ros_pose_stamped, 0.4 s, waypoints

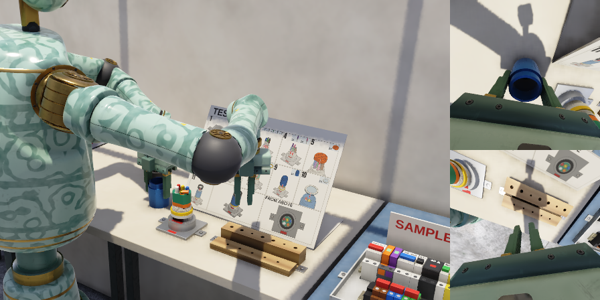R 417 -300 156, -1 1 -100, 86 -50 -1, 17. L 362 50 45, 1 1 -100, 35 -94 0, 58. Base. Camera -263 -1272 748, 50 78 -37, 84 -53 2
right_pose: {position: {x: 0.4168, y: -0.2997, z: 0.1556}, orientation: {x: -0.867, y: -0.497, z: 0.002, w: 0.005}}
right_gripper: {position: 0.0169}
left_pose: {position: {x: 0.3623, y: 0.0504, z: 0.0446}, orientation: {x: -0.985, y: -0.175, z: -0.004, w: 0.002}}
left_gripper: {position: 0.0579}
base: {forward: 0.0000, left: 0.0000, turn_left: 0.000}

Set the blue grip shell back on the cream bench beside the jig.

right_pose: {position: {x: 0.4161, y: -0.2994, z: 0.1551}, orientation: {x: -0.868, y: -0.497, z: -0.001, w: 0.001}}
left_pose: {position: {x: 0.3623, y: 0.0504, z: 0.0439}, orientation: {x: -0.984, y: -0.176, z: -0.006, w: 0.002}}
left_gripper: {position: 0.0849}
base: {forward: 0.0003, left: 0.0011, turn_left: -0.001}
